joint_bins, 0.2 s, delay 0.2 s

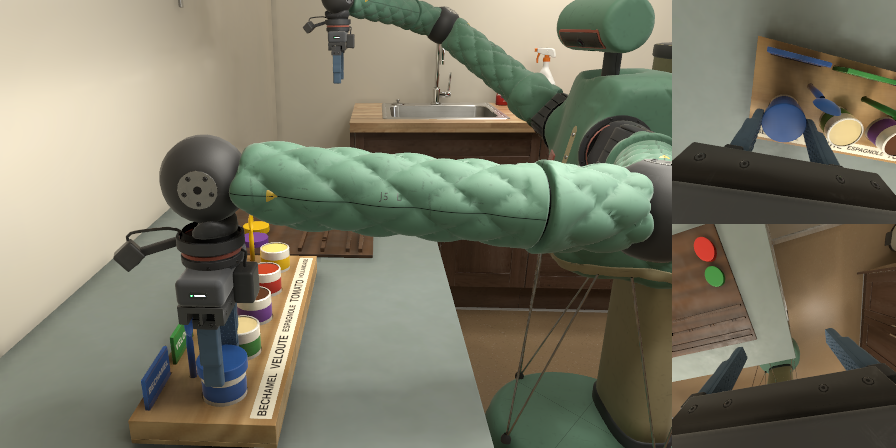R joints 133 46 -109 102 -60 97 -127, 703 -231 294, 0 0 -100, 0 -100 0, 110. L joints 111 71 -105 65 94 -96 -6, 766 838 78, 0 0 -100, 0 -100 0, 55. Torso joints 477. Base. Camera 595 1368 429, 7 -94 -34, -100 -7 -1

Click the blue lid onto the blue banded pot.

128 127 128 127 128 128 128 255 126 128 128 127 128 130 127 106 128 128 128 128
